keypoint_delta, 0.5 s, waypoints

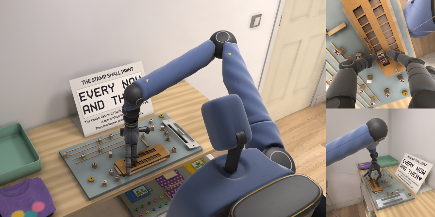R -72 1246 1305, 2 100 -1, 6 -1 -100, 73, tips 0 -21 177, 15 25 178, -15 126 155. Base. Camera 1310, 4 60 80, 100 -6 0

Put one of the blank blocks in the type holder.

R474474508512499503487499494t500500500i500500500m500500500 B500500500
